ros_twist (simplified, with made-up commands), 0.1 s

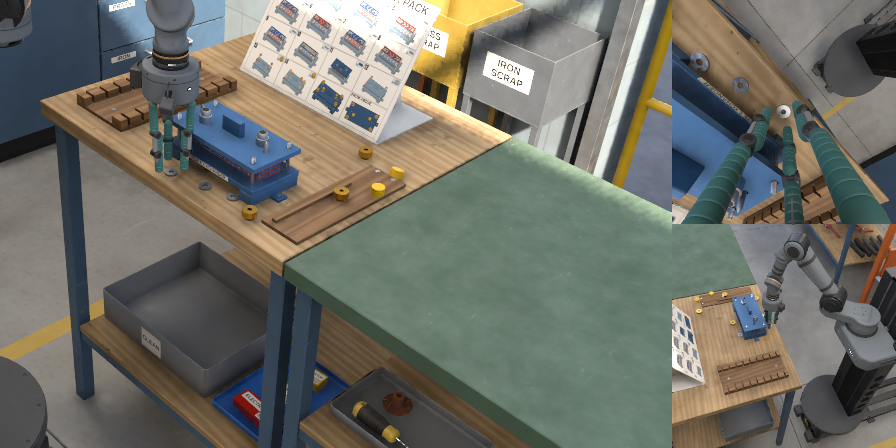R 395 -285 889, 0 0 -100, -100 0 0, 38. Base. Camera -559 -1476 1812, 64 52 -57, 68 -73 10

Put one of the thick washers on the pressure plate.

twist: {linear: {x: 0.003, y: -0.008, z: -0.018}, angular: {x: 0.00, y: 0.00, z: 0.00}}
gripper: {position: 0.038}
cmd_vel: {linear: {x: 0.000, y: 0.000}, angular: {z: 0.00}}
